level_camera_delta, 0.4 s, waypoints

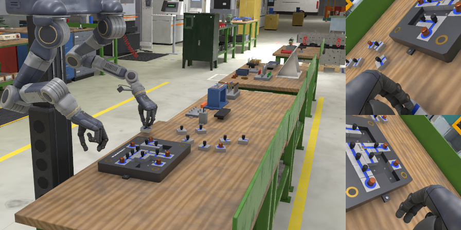R -271 507 1362, 0 100 0, 99 -1 15, 29, tips 15 25 124, 24 69 126, 6 69 125, -10 40 66, -21 39 59. L -117 584 1903, 0 100 0, -74 0 68, 5, tips 15 -36 124, 24 -55 125, 6 -57 126, -10 -40 59, -21 -40 53. Base. Camera 640, 1 27 96, 100 -2 0

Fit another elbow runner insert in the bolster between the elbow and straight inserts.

R500500500500500500501t500500500i500500500m500500500r500500500l500500500 L500448442501543502495t500490497i499505498m500506497r499498498l500499499 B500500500
